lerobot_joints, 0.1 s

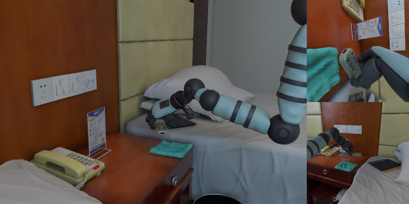R joints -3 1 115 22 -64 -65, 502 -58 644, 30 -54 -79, 87 50 -1, 42, tips 15 17 124, 23 73 126, 5 73 125, -13 66 122, -36 86 110. Torso joints 42. Base. Camera 43 991 1007, 41 -88 -22, -91 -42 0
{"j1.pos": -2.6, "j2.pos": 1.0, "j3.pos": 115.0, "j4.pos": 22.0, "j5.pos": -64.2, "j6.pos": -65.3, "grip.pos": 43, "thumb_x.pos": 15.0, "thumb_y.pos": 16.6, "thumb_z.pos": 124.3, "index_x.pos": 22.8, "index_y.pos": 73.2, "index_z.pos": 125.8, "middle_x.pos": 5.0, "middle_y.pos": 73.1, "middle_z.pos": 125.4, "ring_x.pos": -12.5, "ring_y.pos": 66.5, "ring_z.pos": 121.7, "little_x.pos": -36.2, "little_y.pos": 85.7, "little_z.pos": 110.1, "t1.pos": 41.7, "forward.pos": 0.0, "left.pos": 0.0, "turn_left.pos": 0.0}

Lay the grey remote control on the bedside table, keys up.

{"j1.pos": 1.1, "j2.pos": -1.0, "j3.pos": 116.3, "j4.pos": -2.1, "j5.pos": -64.6, "j6.pos": -51.3, "grip.pos": 28, "thumb_x.pos": 17.5, "thumb_y.pos": 39.0, "thumb_z.pos": 119.4, "index_x.pos": 21.8, "index_y.pos": 58.5, "index_z.pos": 121.8, "middle_x.pos": 5.0, "middle_y.pos": 66.8, "middle_z.pos": 123.8, "ring_x.pos": -12.6, "ring_y.pos": 66.4, "ring_z.pos": 121.7, "little_x.pos": -36.6, "little_y.pos": 86.7, "little_z.pos": 109.5, "t1.pos": 41.7, "forward.pos": 0.0, "left.pos": 0.0, "turn_left.pos": 0.0}
